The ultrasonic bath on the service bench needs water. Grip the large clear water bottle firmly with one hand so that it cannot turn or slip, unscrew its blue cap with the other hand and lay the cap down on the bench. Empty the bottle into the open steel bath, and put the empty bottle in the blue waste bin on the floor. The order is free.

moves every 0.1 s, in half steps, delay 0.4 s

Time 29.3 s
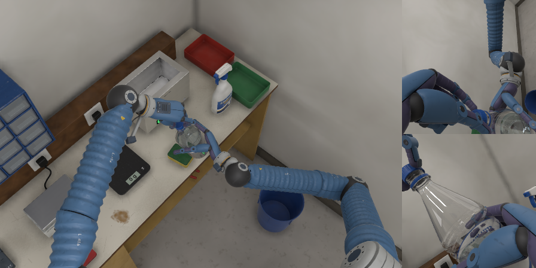C560 R486803420403515517512470595081t514496646i521596642m505587643r488592638e647849391 L487765412521594526402521503017t516483645i514440642m507463567r491465558e433727282

Rt500527503m501491498r500494500e501494505
Re501494505 L500496496
Re501494505 L498482492
R500492496505500496500i502484501r500495499e501494505 L492464486
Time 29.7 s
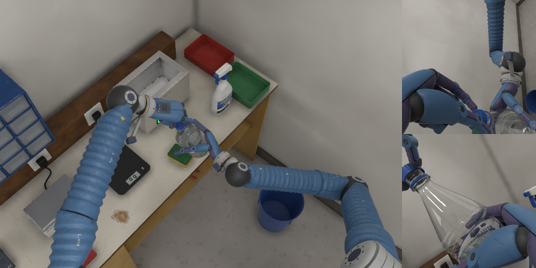C560 R486803420403515517512470595085t513493644i521597642m505588643r489593638e647849391 L486766412521594527402521503018t516484645i515440642m507463567r491465558e433727282

R500492496e501494505 L478454483t499492501i500507498
Re501494505 L460458477499500502500
Rt502528505e501494505 L437488480496500502500
Re501494505 L422524488494500506500
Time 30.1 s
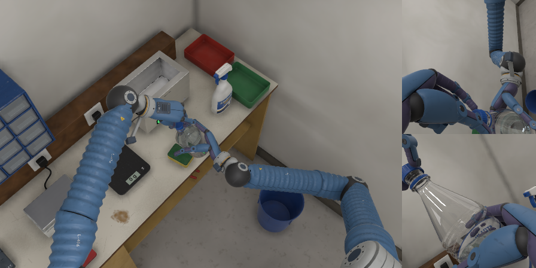C560 R486803420403515517512470595087t512491643i522597642m505588643r488593638e647849391 L486765412521594527402521503019t516484644i515440642m507462567r491465558e433727282

Re503494506 L422558495492500507500
Rt502524503i501483502m500489498r501493500e503494506 L430574497492500507500i501509497
Re501494505 L440584500491500508500i501508498
Re501494505 L448588503491500508500
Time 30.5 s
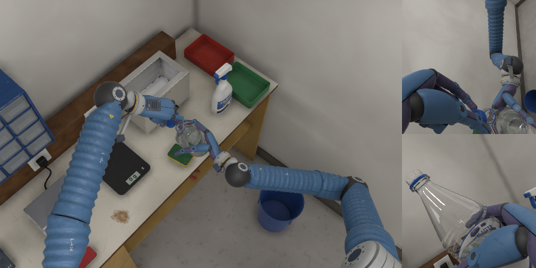C560 R486803420403515517512469594085t512493644i522597642m505589643r488594638e647849391 L478758409520594526402520503018t516484645i515439642m507462567r491465558e431724278

Re501494505 L461594503491500508500t500491500i501509497
Re501494505 L468598505491500508500t500493500i501508497
Re501494505 L476600505491500508500
Re501494505 L487602506491500508500t499492501
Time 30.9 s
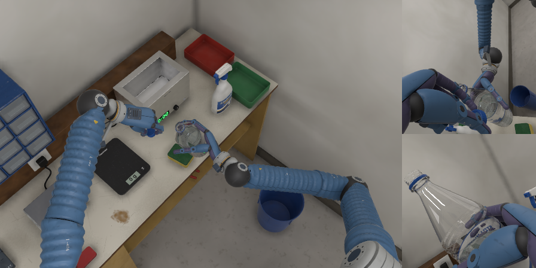C560 R485803420403515517512469594079t513498646i522596642m505587643r489593638e647849391 L462774409516597520401515502018t516484645i515440642m507462567r491464558e430730280

Re501494507 L496604507493500508500i501507498
Re501494507 L503604506493500508500
Rt503526503e501494505 L511602504492500507500
Re501494505 L518602505492500507500t499493500
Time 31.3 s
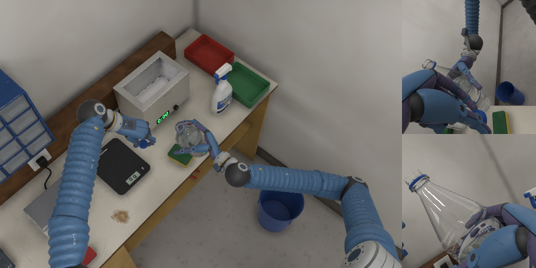C560 R485803420403515517512469594082t513495645i522596642m505587643r489593638e647849391 L455795410510599513401510501018t516484644i515440642m507462567r491465558e432739285

Re501494505 L524600507493500508500
Re501494505 L530602503494500506500
Re501494505 L533596503497500505500t500491500i501509497
Re501494505 L533594503497500505500t500493501i501507498
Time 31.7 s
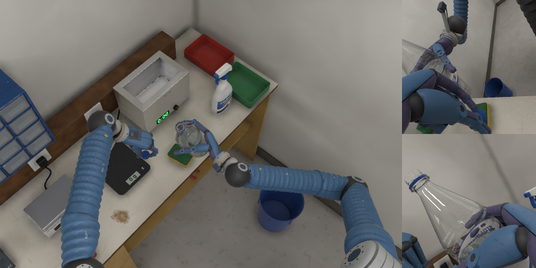C560 R485803420403515517512469594081t513496645i522596642m505587643r489593638e647849391 L455818412506600506400506501018t516484645i515440642m507462567r491465558e435750291

Re501494505 L532582500t500491501i501509497e526578524
Re503494506 L528568500499500502500t499493501i500507498e520590514
Re503494506 L518556497e518582508
Re503494506 L514544499e520566509
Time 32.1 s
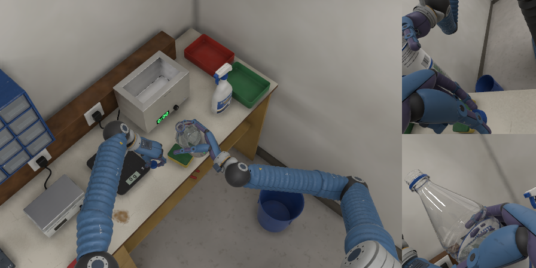C560 R486803420403515517512469594081t514496646i522596642m505587643r489593638e647849391 L460840413502600502400502500018t516484644i515440642m507462567r491464558e440760297

Re503494506 L508532498e518552508
Re503494506 L506524497e518542508
Re501494505 L505518496e517536510
Re502494504 L504514498e517530510
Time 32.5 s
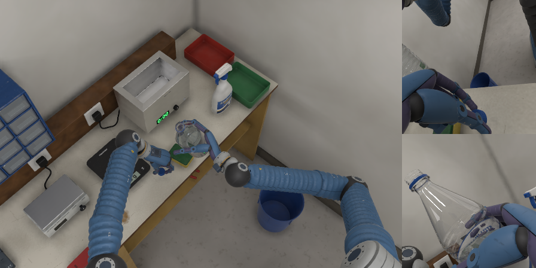C560 R485803420403515517512469594081t514496646i522596642m505587643r489593638e647849391 L466857414500600500400500501018t516484645i515439643m507462567r491464558e442775299

Re502494504 L502508497e516522509
Re503494506 Le513512510
Rt500525502e503494506 L500496496
Re503494506
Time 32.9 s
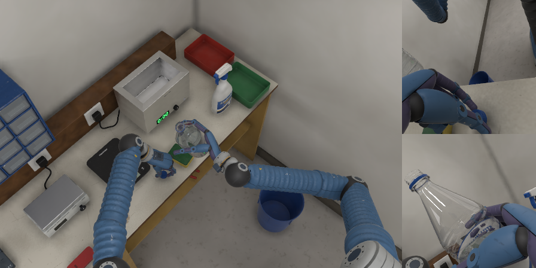C560 R486803420403515517512469594081t514496646i522596642m505587643r489593638e647849391 L467863414500600500400500500018t516483645i515439643m507462567r491465558e444783299

Re503494506
Rt501528504i501484501m501491498r500495500e503494506
Re501494505
Re501492505
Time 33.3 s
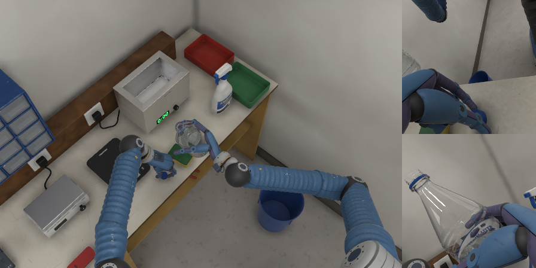C560 R485803420403515517512469594083t514495645i522597642m505587643r489593638e647849391 L467865414500600500400500501018t516484645i515439643m507462567r491464558e444785298

R501492498e503492506 Lt500495500i501506498
R495488509503498495500e500482516 Lt500498500i500503499
R487484523503496490500e498470529 Lt500500501i500499500m500500499
R478476538505494487500e493452544 Lt500500501m500500499
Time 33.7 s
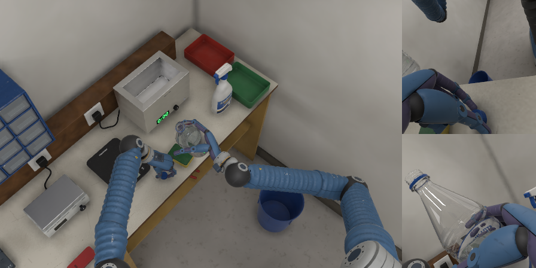C560 R485803420403515517512469594083t513495645i522597642m505588643r488593638e647849391 L467865414500600500400500501018t516483645i515439643m507462567r491464558e444785298

R473472551506492485500e490438554 Lt499501500i500499500m501500500
R468462565508490482500t502525503i501483502m500490498r500494499e488422565 L502482497m500500501e509508508
R465456574508490477500e485408570 L500462496t500503500i500498500e505508503
R467450582509488475500e485398570 L499440495t499506499i500494500m500501502r500501502e499496502
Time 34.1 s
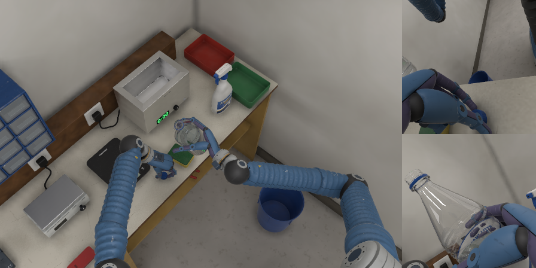C560 R484802423403517516510468594082t513496645i522597642m505588643r488593638e646846393 L467865414500600500400500501019t516484645i515438643m506462567r491464558e444785298

R470448584510486474500e486394566 L497426494t499509499i500488500m500502505r500502506
R476448587512486475500e487392559 L488418481m500504506r500504508
R481448590512488475500e488392553 L477416468m500501505r500503508
R488452594510488474500e488394546 L462424453t500500499m500500503r500501506
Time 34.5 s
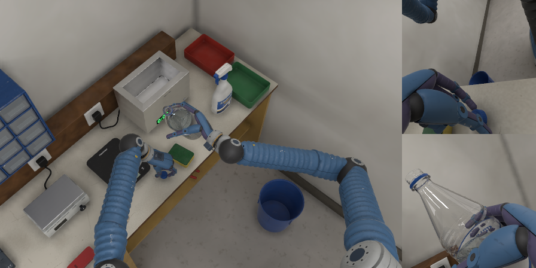C560 R477797436404527510500465594081t514497646i522597643m505587643r488593638e643833405 L467861414500600500400500501022t516486645i515437643m506462567r491464558e443785298

R494458596510488474500e490400538 L457432446t499498500m500500503
R502466598509488475500e491404532 L455438442t499497500m500500503
R508474599511488476500e490410526 L455440442m500500503r500500501
R514484600511488476500e485420522 L457446446m500500503
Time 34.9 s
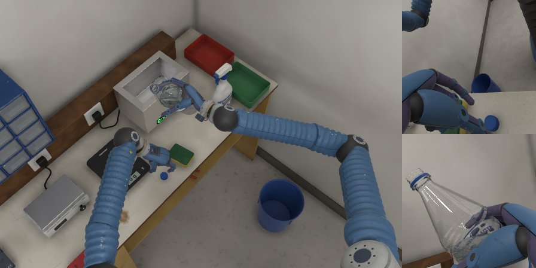C560 R471789454409541503485461591081t514496646i522597643m505587643r488593638e639812417 L464846411500600501400500500035t515495644i515425643m506466573r491469567e437778293

R519492600510490478500e481432517 L461450452m500500503
R522502598509492480500t499525502r500494499e477450512 L471462463
R523510593509492480500e469462510 L477470471
R520522590510492483500e464480507 L488482481m500501502
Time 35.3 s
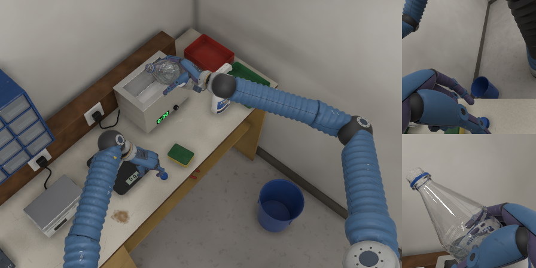C560 R470785475416555497470460587081t514496646i522597643m505587643r488593638e638793423 L455833400500600501400500501033t515493644i515425643m506465576r491468570e427771281

R519528587509494484500e452496507 L494490490
R520536583509494484500t500528504i502483501m500491498r500495500e447512504
R519540580508494486500e439522502
R518546577510496487500e436526500
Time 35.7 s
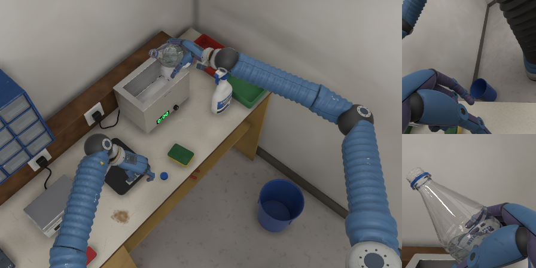C560 R474788496424565493459461583085t513493644i522597643m505588643r489593638e634781426 L448826392500600501400500501033t515493644i515425643m506464578r491468570e421767274

R515546571510496487500e428528498
R510542559509498489500m499490497e428522498
R507538548508498491500e428518498
R506528538e435514497 L500496496
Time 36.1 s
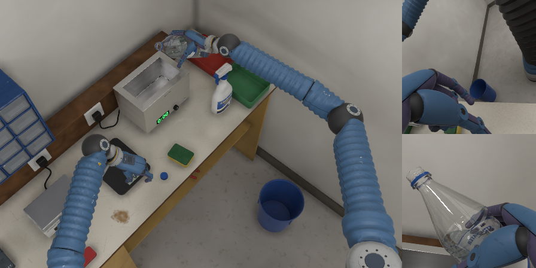C560 R478798514430571490451463579083t513495645i522597642m506588643r489593638e625783427 L447825392500600500400500501033t515493644i515425643m506465579r491468570e421767273

R505520528507500492500e445508496
R504506514e460500498
Rt501525503e472500500
Re482498499
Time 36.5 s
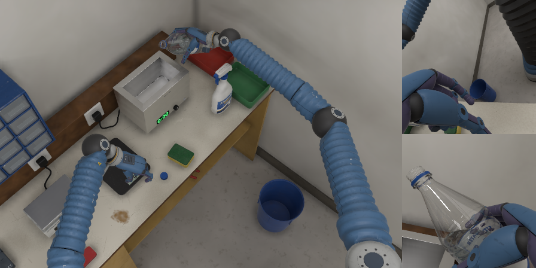C560 R481809528434575490447464577082t513495645i522597642m506588643r489593639e613788427 L447825392500600500400500501033t515493644i515425643m506465579r491468570e421767273

hold
R502490497506500497500
hold
hold
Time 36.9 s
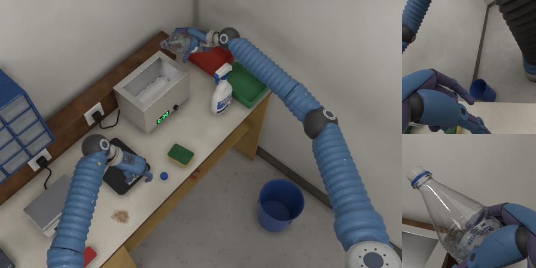C560 R481813533436576490446465577081t513496646i522597642m506588643r489593639e607789426 L447825392500600500400500501033t515493644i515425643m506465579r491468570e421767273

R506494501513500489500e483492502
R511500504522500482500
R514502508525500480500
R512504507527500476500
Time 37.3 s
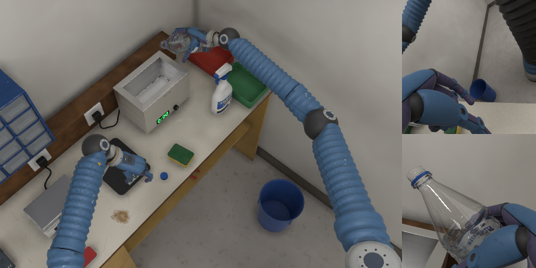C560 R481814533436576491446464576081t514497646i522596642m506588643r489593639e608789426 L447825391500600500400500501033t515493644i515425643m506465579r491468570e421767273

R511506504528500475500e487490502
R510506503527500476500e490488501
R510504503526500478500e489486503
R506498501525500480500e487490502
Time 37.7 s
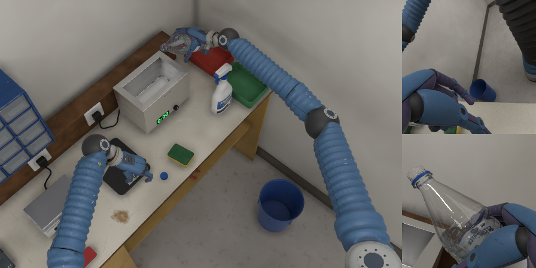C560 R483816535442581498443461573081t514496646i522596642m506588643r489593639e609788427 L447825392500600500400500501033t515493644i515425643m506465579r491468570e421767273

R505490499522500482500
R504484498519500483500
R504480498518500485500e487484502
R503480495517500487500t501533501i500483500m500489497r501496499e486488504
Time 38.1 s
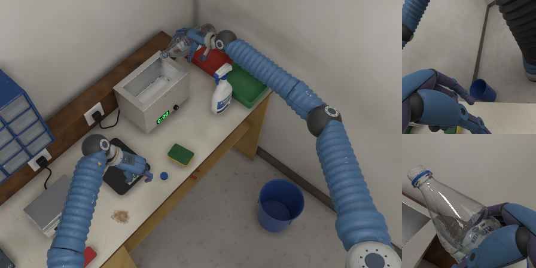C560 R485820538454588512437459566081t514496646i522596642m506588643r489593639e610785427 L447825392500600500400500501033t515493644i515425643m506465579r491468570e421767273

R503480495517500487500e487490502
R501480494514500487500e483494502
R501478494513500489500t501536503r500496499e486492501
R501482494513500489500e486492501
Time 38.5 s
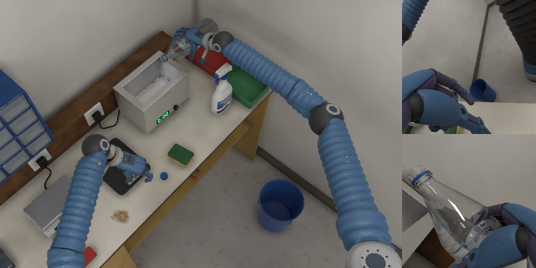C560 R487820539463590522433458561081t514496646i522596642m506588643r489593639e611782428 L447825392500600500400500501033t515493644i515425643m506465579r491468570e421767273

R503482495512500491500e486496501
R501482494508500493500e484498500
R501484494506500494500e482502499
R501486494505500496500t499525500r500495500e484500500
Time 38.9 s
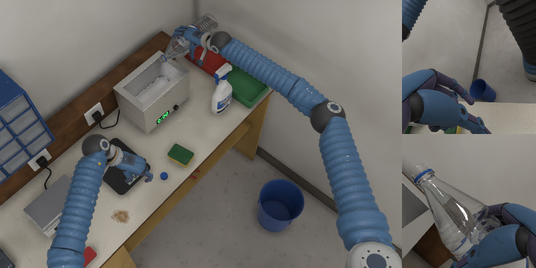C560 R487818539470591530430458558089t515492643i522599641m506591643r490596638e611780428 L447825392500600500400500501033t515493644i515425643m506465579r491468570e421767273

R501488494505500496500e484500500
R500486496506500497500e484500500
Rt500534502r500496500e484498500
R501486494505500496500
